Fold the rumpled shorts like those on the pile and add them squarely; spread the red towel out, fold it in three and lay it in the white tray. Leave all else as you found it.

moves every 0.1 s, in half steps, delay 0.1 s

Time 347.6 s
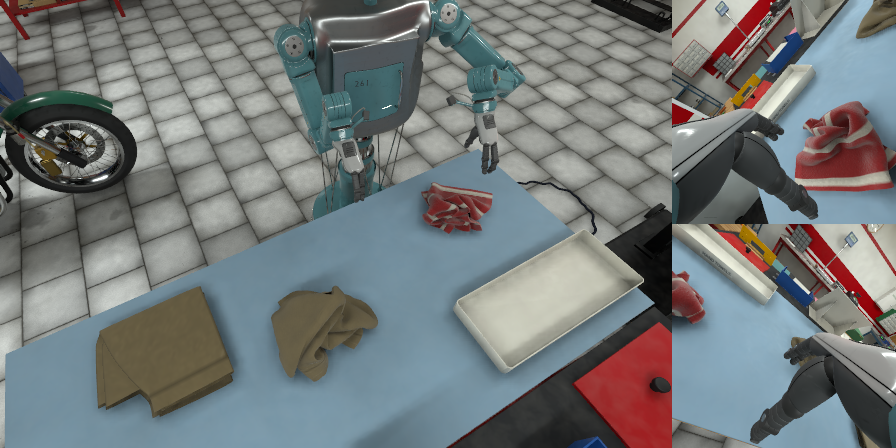C554 R510696429500600500528500404096t515488623i521606624m504606625e487705491 L604696453500600500472500596096t515512623i521394624m504394625e641678527

hold
B501497501
B502490503
B505481506
B508471508
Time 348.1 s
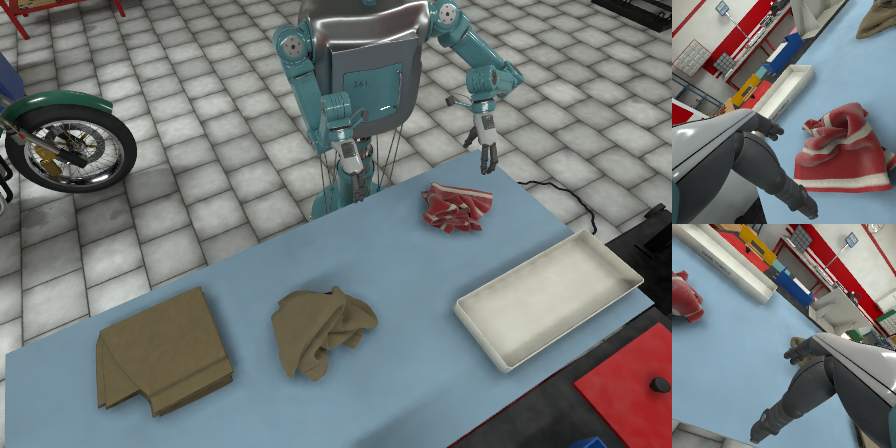C554 R508696428500600500528500404096t515488623i521606624m504606625e486705490 L603696452500600500472500596096t515512623i521394624m504394625e640678526

B510462511
B512455513
B514448516
B516443517
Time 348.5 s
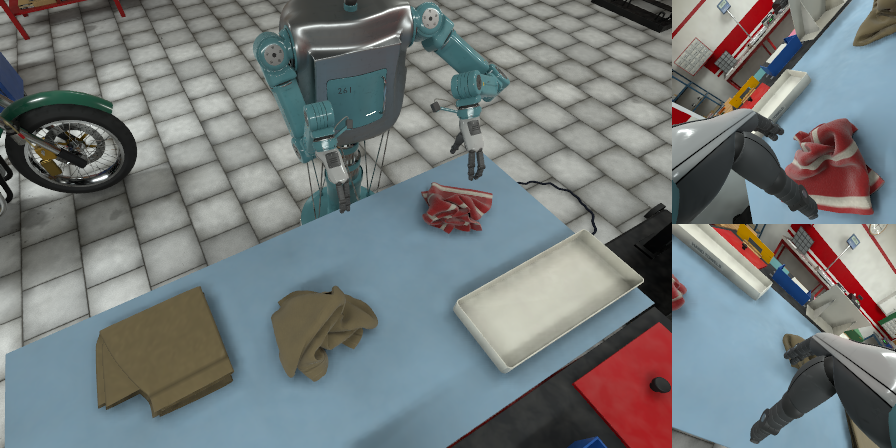C554 R497696418500600500532500405096t515488623i521606624m504606625e474705480 L590696446500600500468500595096t515512623i521394624m504394625e627678522

B517438518
B517436519
B518435520
B518435520
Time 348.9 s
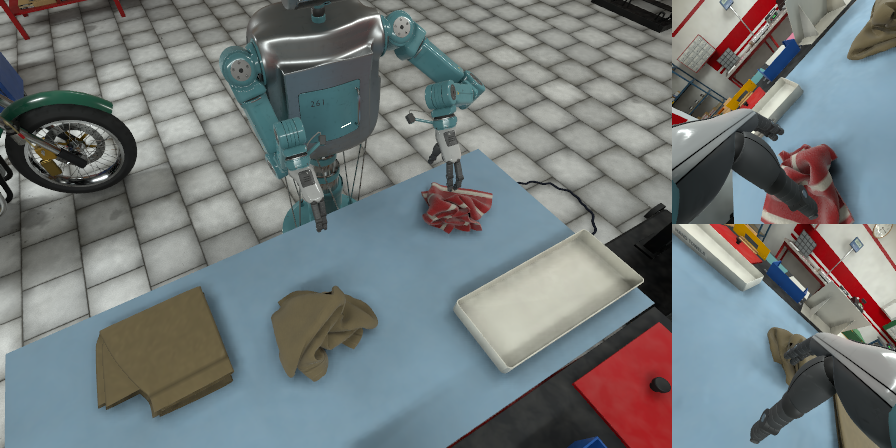C554 R478696400500600500538500407096t515488623i521606624m504606625e449705458 L570696433500600500462500593096t515512623i521394624m504394625e599678511

B517436519
B516439518
B515444517
B514450515
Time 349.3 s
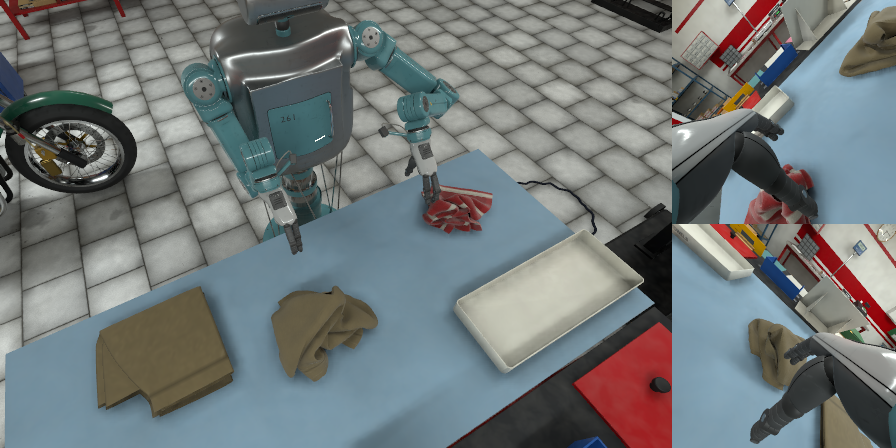C554 R464696385500600500542500409096t515488623i521606624m504606625e435705444 L554696423500600500458500591096t515512623i521394624m504394625e582678503

B512456513
B510464511
B507473508
B505482505
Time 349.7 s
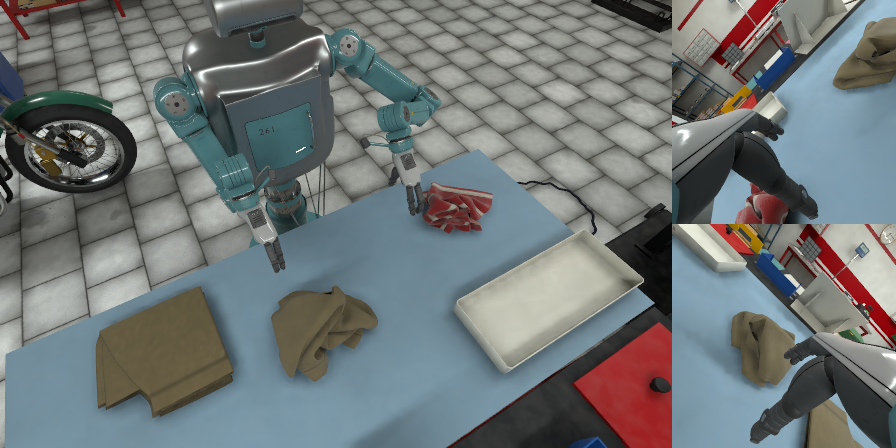C554 R454696373500600500546500411096t515488623i521606624m504606625e422705430 L542696414500600500454500589096t515512623i521394624m504394625e566678495

B502491503
hold
hold
hold
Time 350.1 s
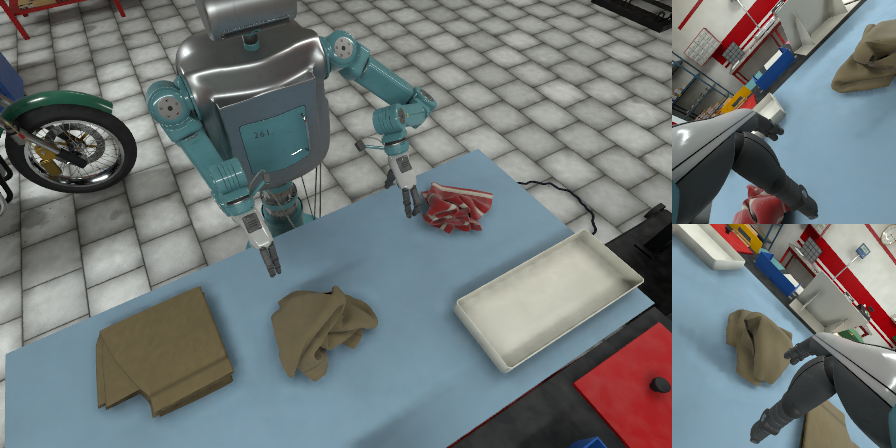C554 R453696371500600500546500411096t515488623i521606624m504606625e418705426 L541696413500600500454500589096t515512623i521394624m504394625e562678493

hold
hold
hold
hold
R498502498
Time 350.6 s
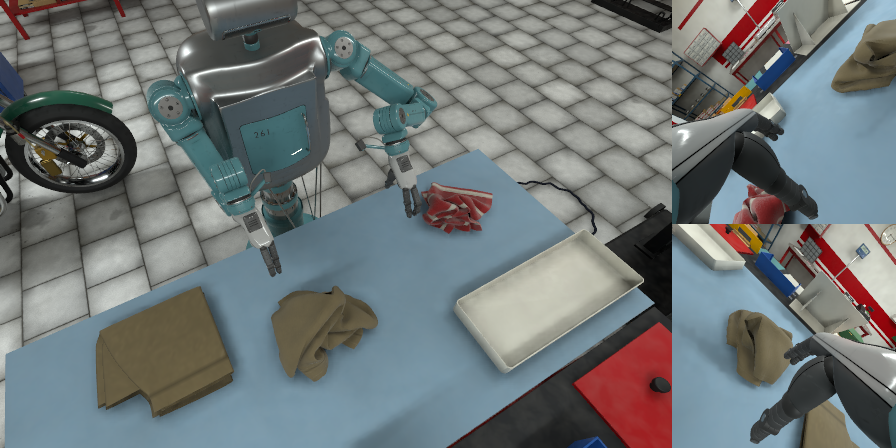C554 R453696371500600500546500411096t515488623i521606624m504606625e418705427 L541696413500600500454500589096t515512623i521394624m504394625e562678493

R494504494
R487510487502502502500e481504487
R479516481502504504500e465504478
R468522472502506506500e452504471
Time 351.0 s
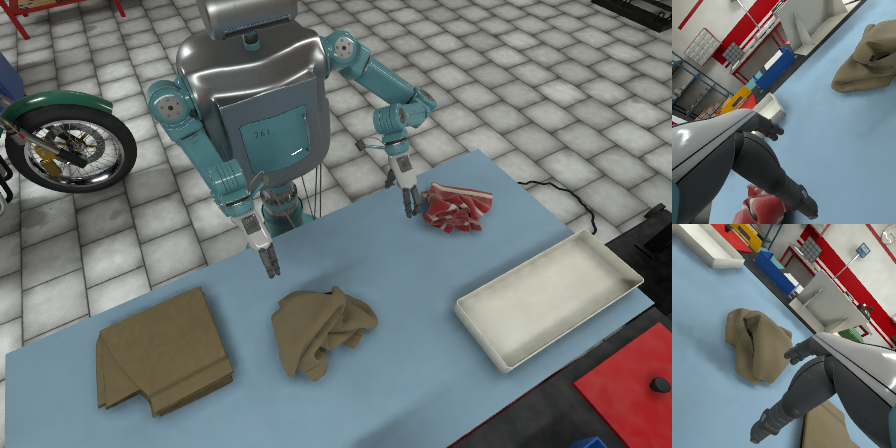C554 R451697369499600501545501411096t515488623i521606624m504606625e414706424 L541696413500600500454500589096t515512623i521394624m504394625e562678493

R458526463503506508500e442504468
R447528457505508508500e430500462
R435528450506512506500e418496459
R423526447506514506500e409490456
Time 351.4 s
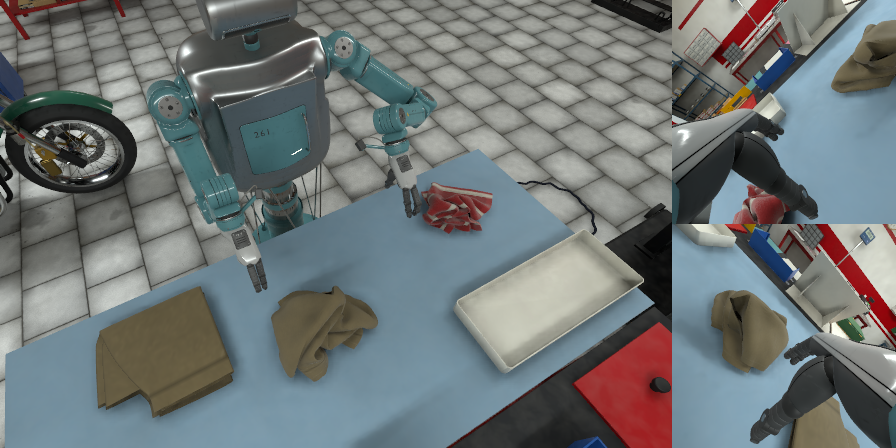C554 R443702362494600503541505409096t515488623i521606624m504606625e405706418 L541696413500600500454500589096t515512623i521394624m504394625e562678493

R411520444506516506500e403480456
R401510442506520506500e397470455
R393500441508524504500e394458457
R389488445506526504500e394448461
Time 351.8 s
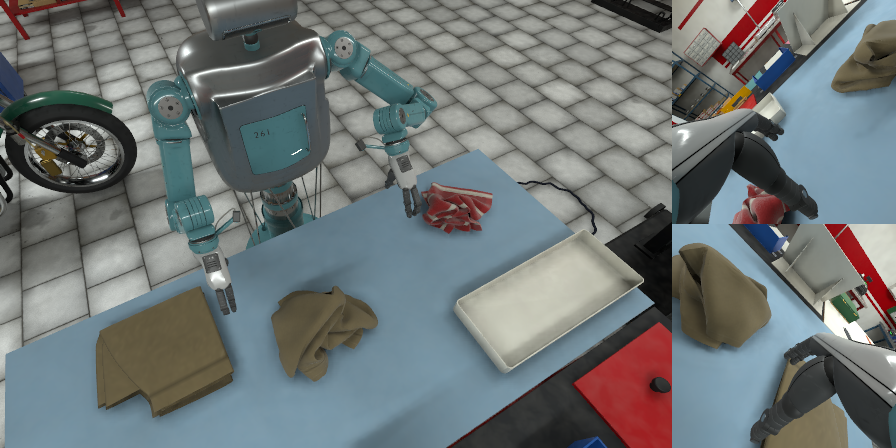C554 R424706351490599509530511405096t515488623i521606624m504606625e384702409 L541696413500600500454500589096t515512623i521394624m504394625e562678493

R387474449504526502500e396440465
R387462453504526500500e402434472
R392452457502528498500e409428478
R400442464500528496500e417424485
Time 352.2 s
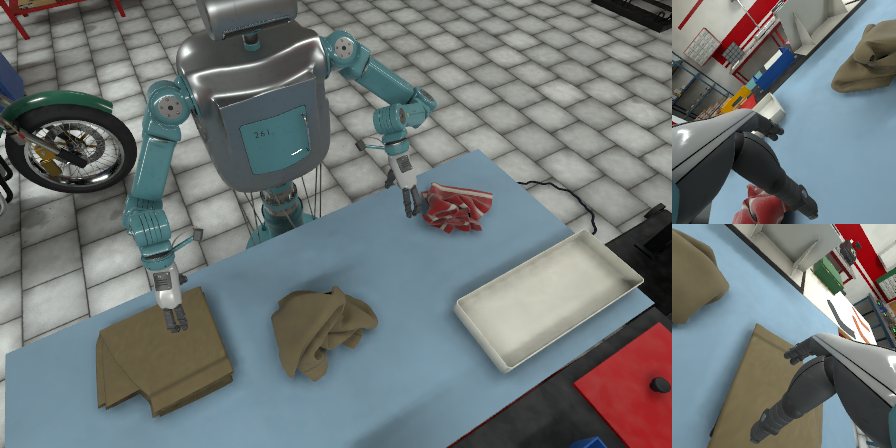C554 R400702340491598515511516402096t515488623i521606624m504606625e362690402 L541696413500600500454500589096t515512623i521394624m504394625e562678493

R408438470500528496500e427424489
R419434475498526496500e438426494
R431436482496522496500e448432499
R443438486496518496500e456438501
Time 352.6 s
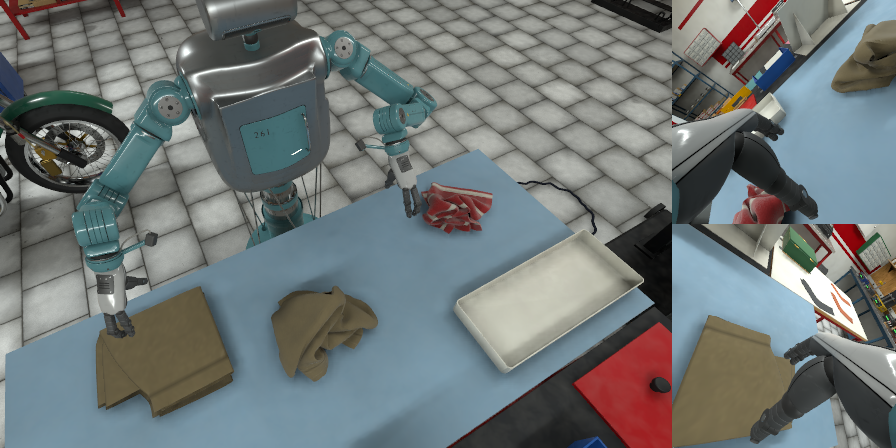C554 R381689333497599516491516402096t515488623i521606624m504606625e347674399 L541696413500600500454500589096t515512623i521394624m504394625e562678493

R456448491498516496500e466448502
R468458494498512496500e476460502
R478470497498508498500e486476503
R488484497498504498500e492486503
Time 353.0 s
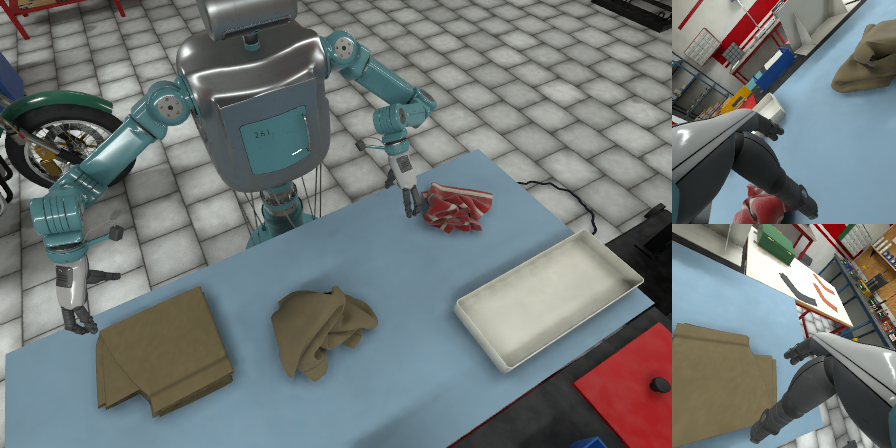C554 R371677331502599514480514403096t515488623i521606624m504606625e339662399 L541696413500600500454500589096t515512623i521394624m504394625e562678493

hold
hold
R522500503498496502500t500501500i500499500m500499500e496490498
R546502507496490502500t500506501i500494501m500493500e496484496
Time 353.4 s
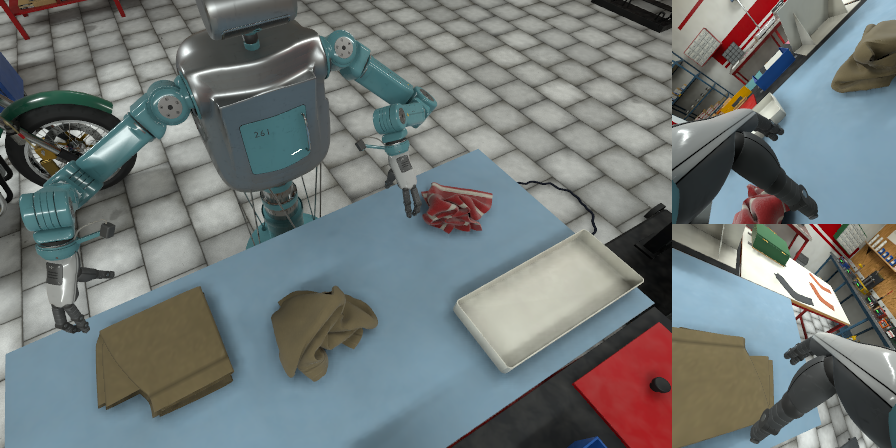C554 R370675330503599514479514403096t515488623i521606624m504606625e338661400 L541696413500600500454500589096t515512623i521394624m504394625e562678493

R570504508496484500500t500511501i500488501m500488500e509494487
R585506511496480500500t500508501i500493501m500488500
R599512512494476500500t500506500i500495500m500495500
R609518513492474499500t500501500i500499500
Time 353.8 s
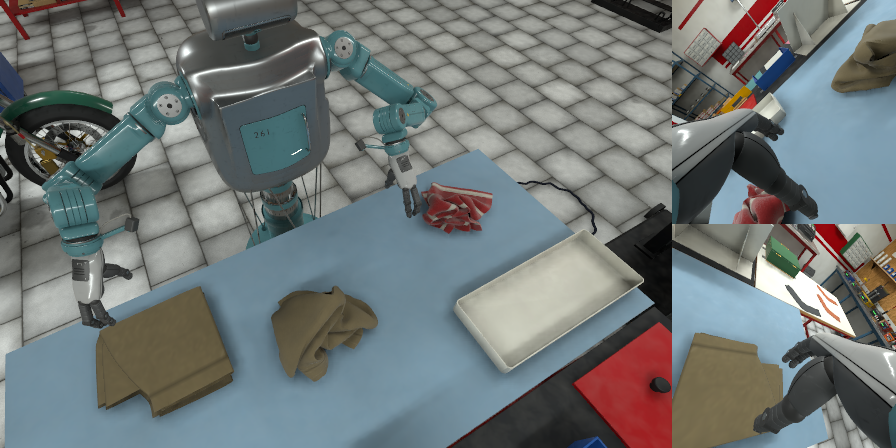C554 R386676333501599510491510401083t515498624i521596626m504595625e342661395 L541696413500600500454500589096t515512623i521394624m504394625e562678493

R611522513492474498500t500507501i500495500m500499500
R609524513494474498500t500503500i500499500m500498500
R607528513494474500500t500505500i500498500m500499500
R605530513492472499500t500510500i500494501m500496500
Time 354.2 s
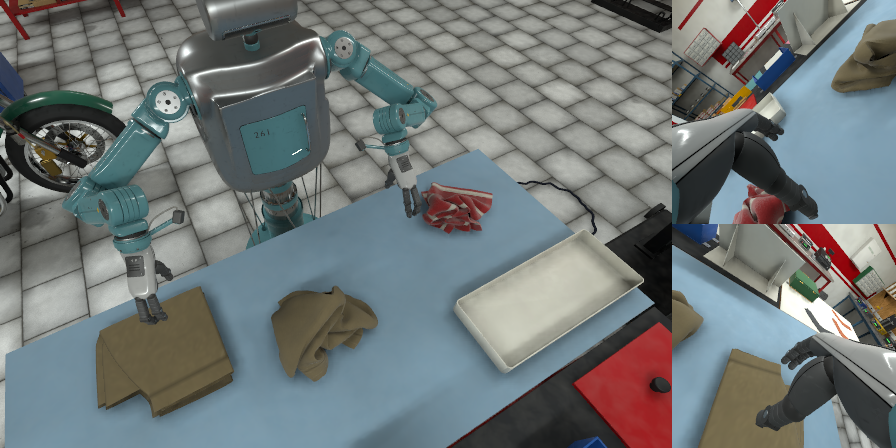C554 R409681335500600505510505401076t515502625i521593626m504593625e354668389 L541696413500600500454500589096t515512623i521394624m504394625e562678493

R605532513492472499500t500501500i500498500m500499500
R603532513494474498500t500497500i500501500m500499500
R602536510496472498500i500503499
R598542508498472500500
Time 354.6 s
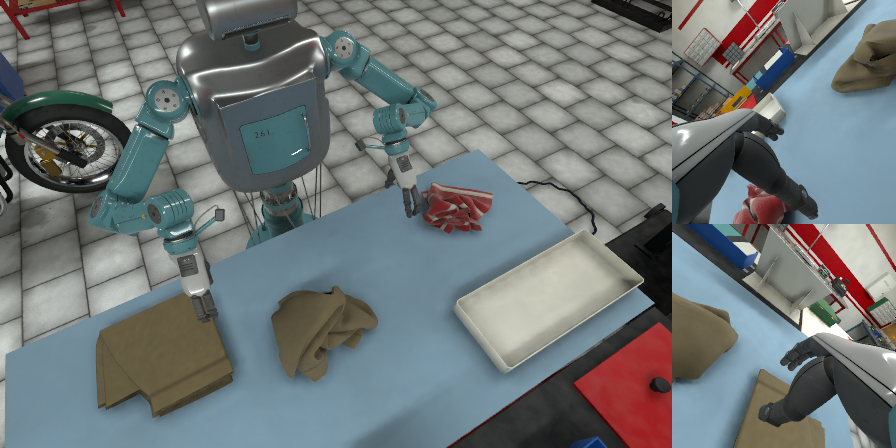C554 R429687337499600501527501404070t515506625i521590626m504592625e363673387 L541696413500600500454500589096t515512623i521394624m504394625e562678493

R596550508498470500500
R594556508500470498500
R586558507500474498500
R576554507500476500500
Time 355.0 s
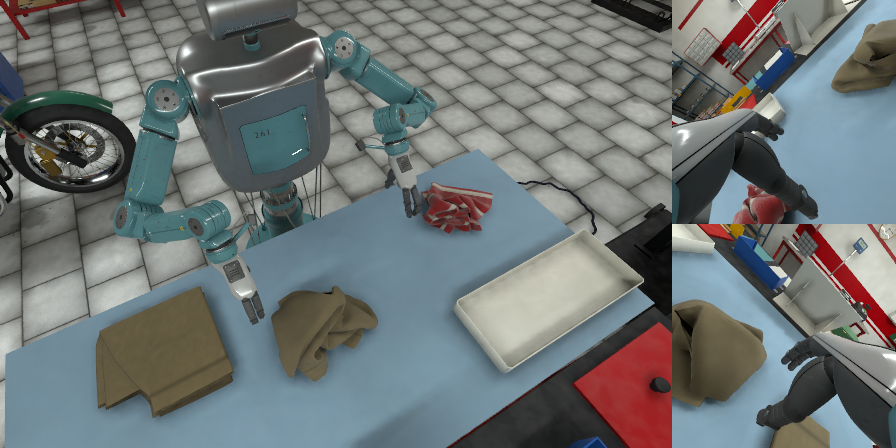C554 R449697339499600500548500412075t515502625i521592625m504592625e376679385 L541696413500600500454500589096t515512623i521394624m504394625e562678493

R560546506500480500500
R544534505500486498500
R524520502498492498500
hold
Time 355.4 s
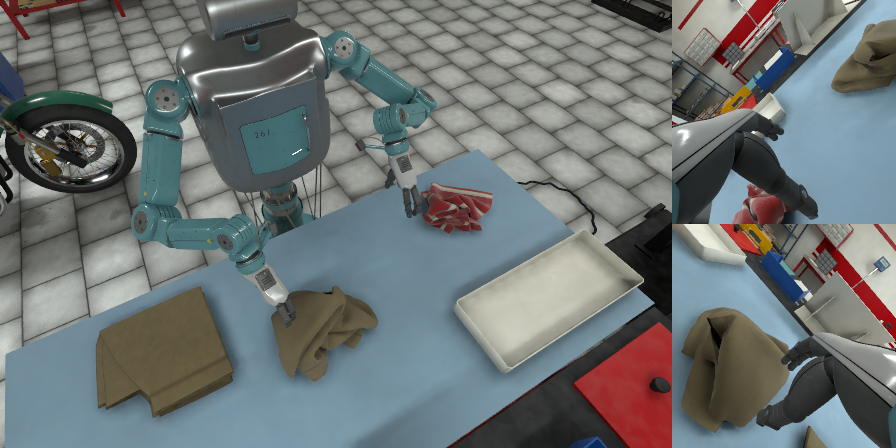C554 R463708340499600500560500420075t515502625i521592625m504592625e385683386 L541696413500600500454500589096t515512623i521394624m504394625e562678493

R500500500
hold
R500504500
R500534500
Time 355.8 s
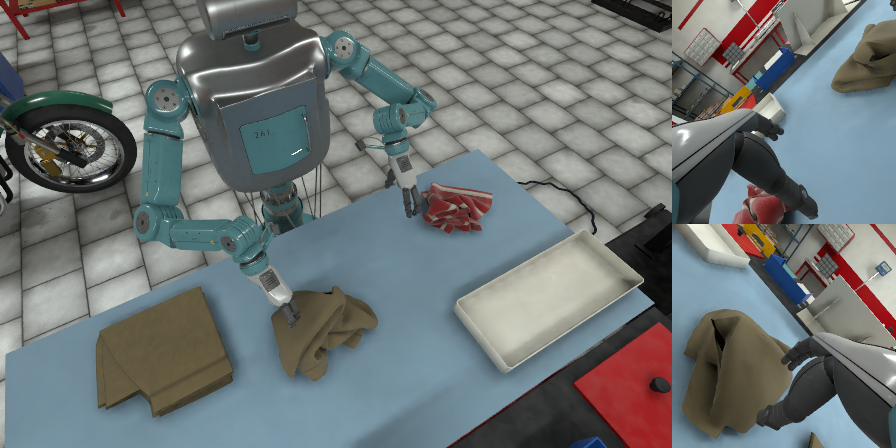C554 R464708340500600499561500421075t515502625i521592625m504592625e385683386 L541696413500600500454500589096t515512623i521394624m504394625e562678493

R500566500502500500500
R498582500
R498576500502500498500
R500548500
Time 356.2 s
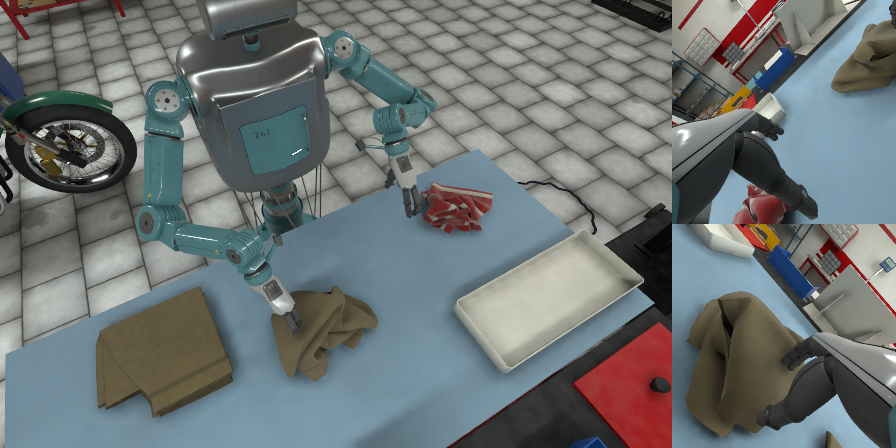C554 R464723340500600501561501421075t515502625i521592625m504592625e384688390 L541696413500600500454500589096t515512623i521394624m504394625e562678493

hold
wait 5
Ri500500501
hold
hold
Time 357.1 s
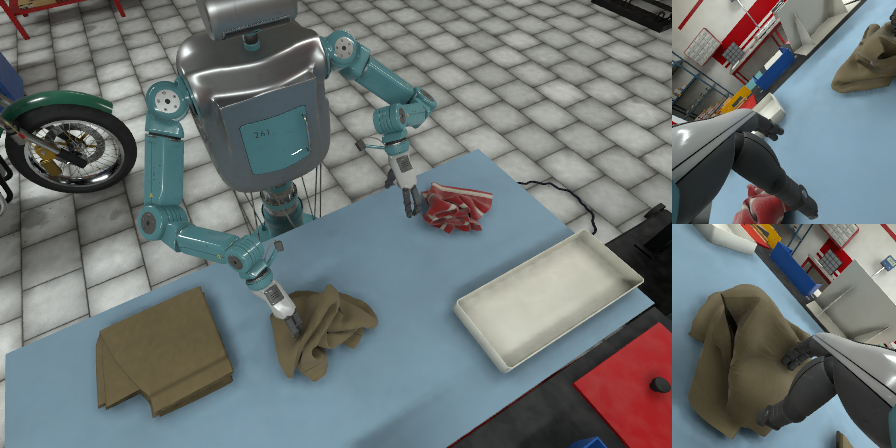C554 R464725340501600501561500421075t515502625i521592626m504592625e384688391 L541696413500600500454500589096t515512623i521394624m504394625e562678493

R500504500
R500508500
R500512500
R500512500i500500499
R500512500
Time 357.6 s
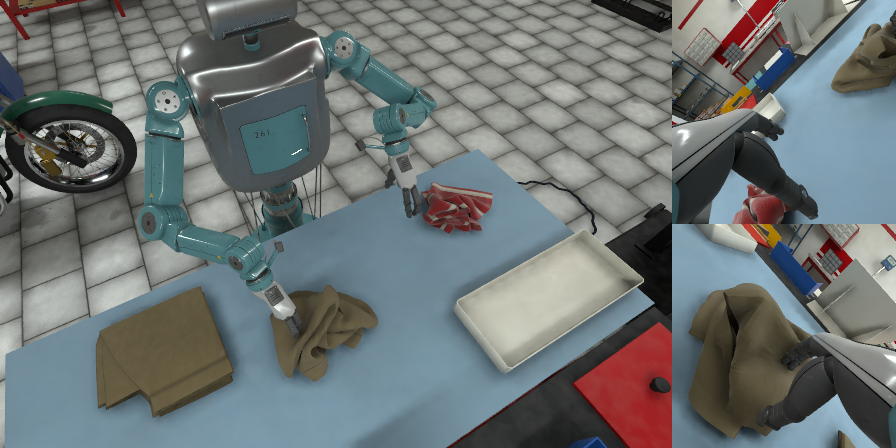C554 R464727340500600501561500421075t515502625i521592626m504592625e384689392 L541696413500600500454500589096t515512623i521394624m504394625e562678493

R500512500
R500514500
R500514500
R500514500
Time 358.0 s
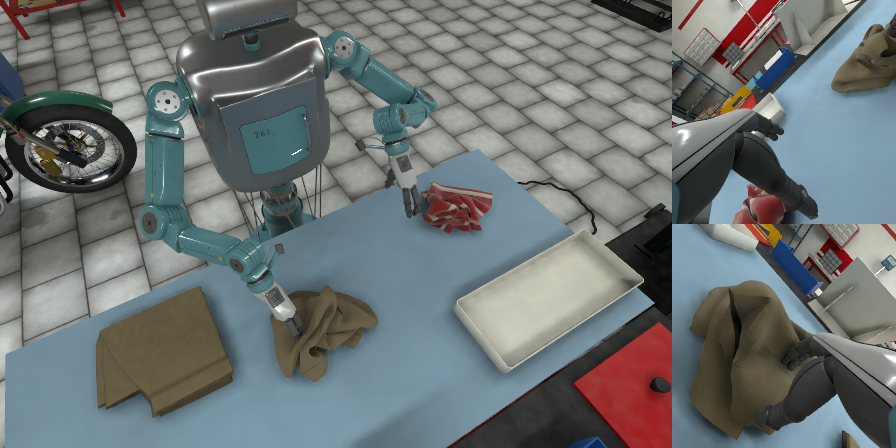C554 R464729340501600501561500421075t515502625i521592625m504592625e384689392 L541696413500600500454500589096t515512623i521394624m504394625e562678493

R500514500500500502500i500499500
R500514500
R500516500
R498518502
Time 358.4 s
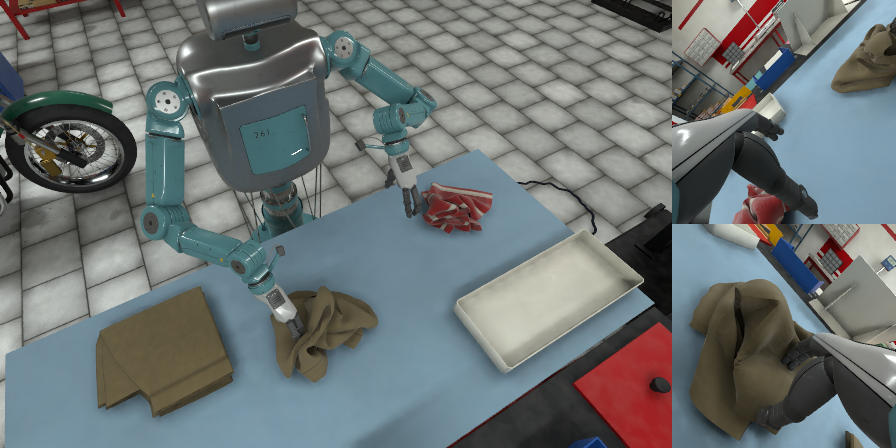C554 R464731340500600500561500421075t515502625i521592625m504592625e384690393 L541696413500600500454500589096t515512623i521394624m504394625e562678493

R500500500500500500500
hold
R500500500i500500501
hold
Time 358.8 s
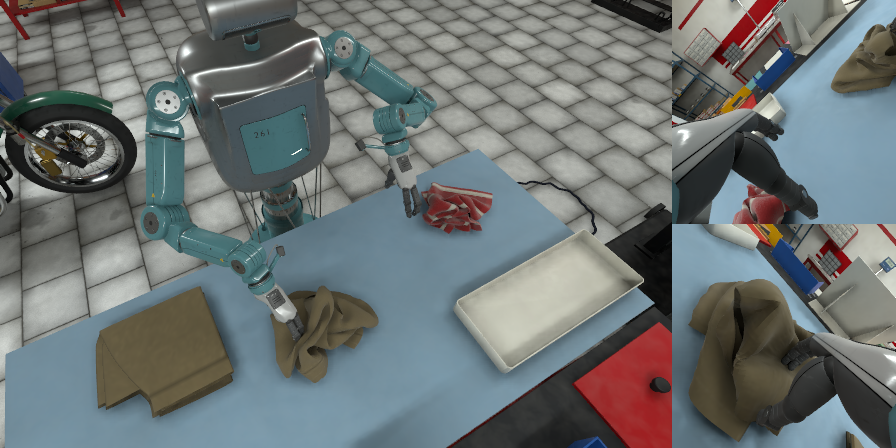C554 R464731340501600499561499421075t515502625i521591625m504592625e384690393 L541696413500600500454500589096t515512623i521394624m504394625e562678493

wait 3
Rt500501500i500501500m500499500
Rt500505500i500498500m500498500
Rt500506500
Ri500497500m500497500
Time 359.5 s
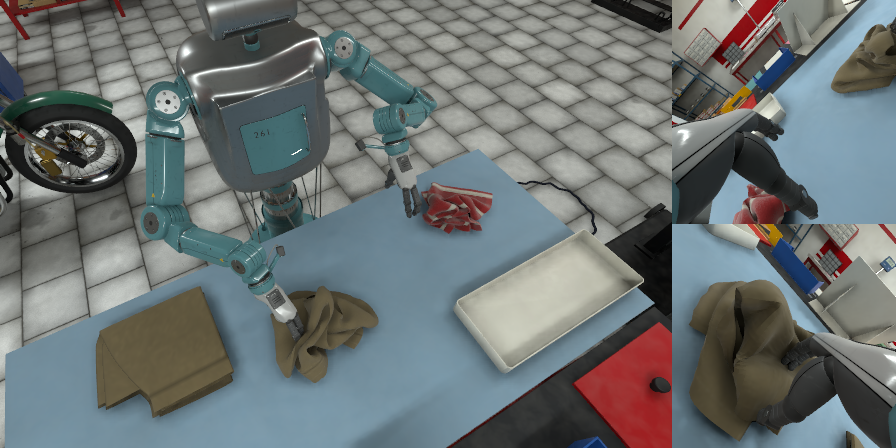C554 R464731340501600499561499421072t515504625i521591626m504591625e384690393 L541696413500600500454500589096t515512623i521394624m504394625e562678493

Rm500497500
hold
Rm500498500
Rm500498500
R500504502t500506500i500495500m500496500
Rt501516499i500488500m500493500
Rt501527496i500481499m500489499
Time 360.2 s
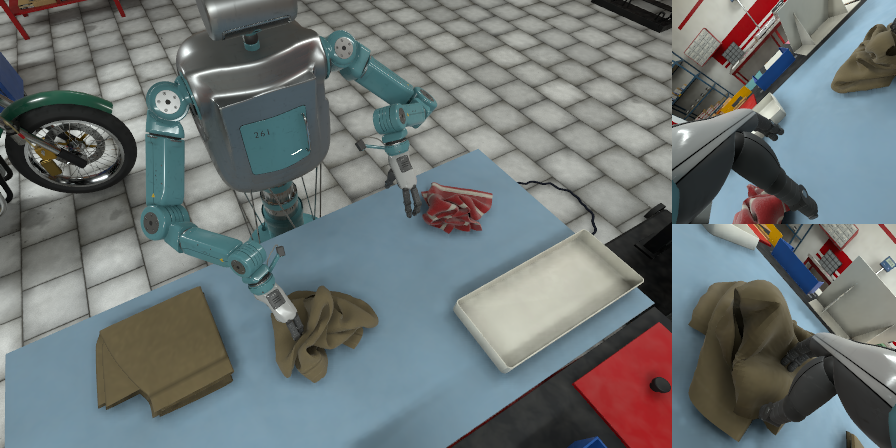C554 R464731340501600499561499421063t515510625i521588626m504587625e384690393 L541696413500600500454500589096t515512623i521394624m504394625e562678493

R500504502502500502500t502527495i500480498m500487499
R500506502t501523494i500480496m500486498
Rt501517495i499483496m500486498
Rt501513495i499485496m500488498
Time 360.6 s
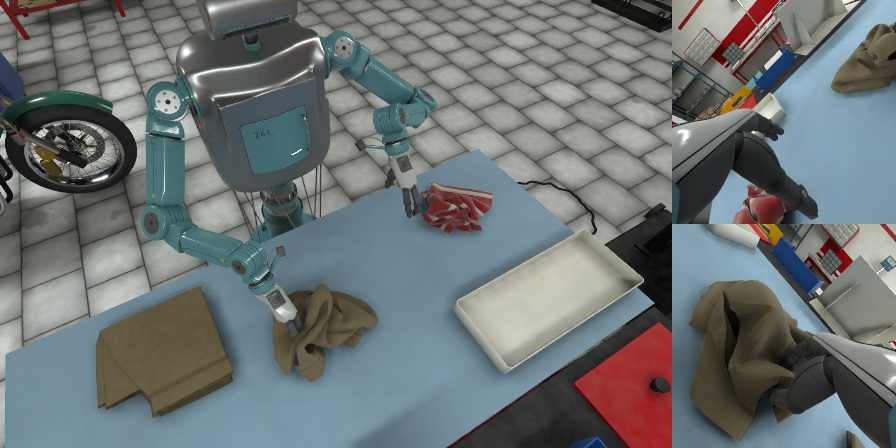C554 R464731340500600500561500421022t517535621i521570624m504574624e384690393 L541696413500600500454500589096t515512623i521394624m504394625e562678493

R498504500t501512497i499487497m500490499
R498506500t501512496i500487497m500491499
Rt501512496i500487497m500492499
Rt501514495i500486496m500491498
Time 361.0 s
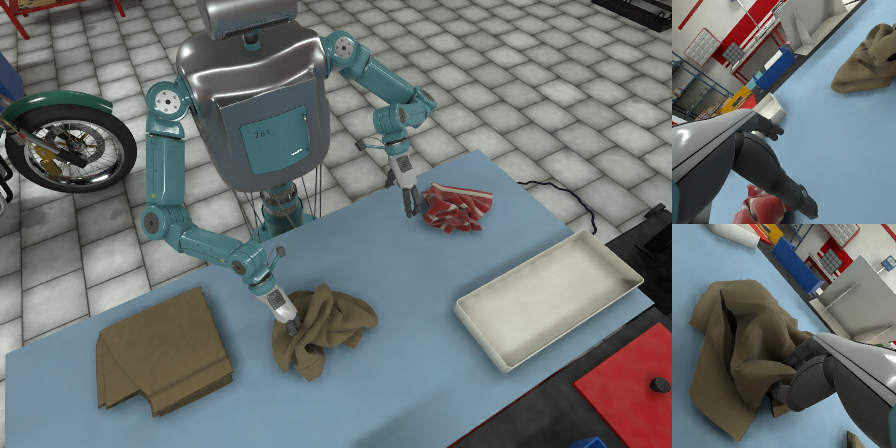C554 R464732340500600500561500421010t516540620i520564624m504565624e384690393 L541696413500600500454500589096t515512623i521394624m504394625e562678493

Rt501515494i500485495m500490497
hold
Rt502516494i500485495m501491497
Rm501491497
Rt502517493i499485495
Ri499484495m500490497
Rt501517493
Rm500490496
Rt502518493i499483494m500489496
Rt502519492
hold
Ri500483494
